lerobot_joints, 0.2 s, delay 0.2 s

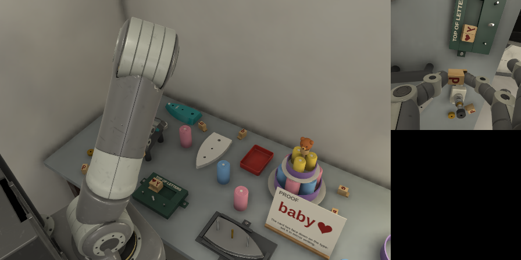R joints 11 25 64 128 -41 56 -147, 316 281 132, -10 -2 -100, -92 -38 10, 22, tips 0 -24 176, 30 94 176, 0 22 178, -30 94 176. Torso joints 733. Base. Camera -18 -474 996, 43 57 -70, 77 -64 -5
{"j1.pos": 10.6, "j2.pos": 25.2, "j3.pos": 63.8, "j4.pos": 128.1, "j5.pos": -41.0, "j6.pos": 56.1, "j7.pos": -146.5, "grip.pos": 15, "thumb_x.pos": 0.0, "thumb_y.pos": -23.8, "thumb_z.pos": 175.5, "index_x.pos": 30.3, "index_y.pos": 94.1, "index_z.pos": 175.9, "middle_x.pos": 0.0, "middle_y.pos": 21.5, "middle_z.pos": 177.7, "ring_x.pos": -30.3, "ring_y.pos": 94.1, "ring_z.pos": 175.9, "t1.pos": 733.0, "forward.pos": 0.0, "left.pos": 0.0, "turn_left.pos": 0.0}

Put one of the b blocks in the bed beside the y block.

{"j1.pos": 24.3, "j2.pos": 22.7, "j3.pos": 64.2, "j4.pos": 135.1, "j5.pos": -38.8, "j6.pos": 52.3, "j7.pos": -153.4, "grip.pos": 5, "thumb_x.pos": 0.0, "thumb_y.pos": -10.6, "thumb_z.pos": 170.9, "index_x.pos": 30.3, "index_y.pos": 94.2, "index_z.pos": 175.8, "middle_x.pos": 0.0, "middle_y.pos": 0.0, "middle_z.pos": 169.3, "ring_x.pos": -30.3, "ring_y.pos": 94.2, "ring_z.pos": 175.8, "t1.pos": 733.0, "forward.pos": 0.0, "left.pos": 0.0, "turn_left.pos": 0.0}
